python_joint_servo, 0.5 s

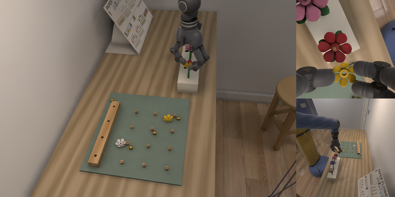R joints 89 46 -111 114 -71 -7 -6, 632 -246 154, -5 1 -100, -96 29 5, 23, tips 0 -26 158, 15 19 160, -15 19 160. Torso joints 901. Base. Camera 427 575 817, 31 -63 -71, -92 -38 -6
arm.servo_j([1.546, 0.800, -1.938, 1.993, -1.234, -0.126, -0.109])
arm.gripper.move(0.023)
arm.move_thumb(0.000, -0.026, 0.158)
arm.move_index(0.015, 0.019, 0.160)
arm.move_middle(-0.015, 0.019, 0.160)
torso.move(0.901)
base.move(0.000, 0.000, 0.000)

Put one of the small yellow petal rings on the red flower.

arm.servo_j([1.571, 0.837, -1.953, 1.998, -1.240, -0.097, -0.123])
arm.gripper.move(0.020)
arm.move_thumb(0.000, -0.024, 0.158)
arm.move_index(0.015, 0.017, 0.159)
arm.move_middle(-0.015, 0.019, 0.159)
